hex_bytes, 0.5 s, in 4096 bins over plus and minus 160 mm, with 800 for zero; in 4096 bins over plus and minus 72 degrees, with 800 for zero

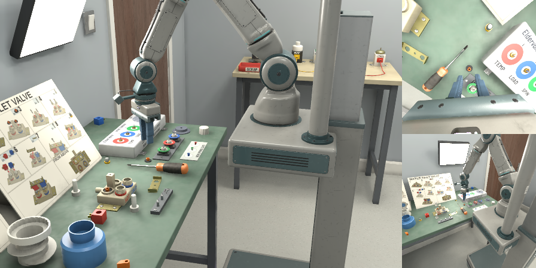R -176 520 1302, 0 100 0, -57 0 82, 29. Base. Camera 603, 0 36 93, 100 0 0

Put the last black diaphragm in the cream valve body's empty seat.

7FC8039687F87F4800BD8800800800
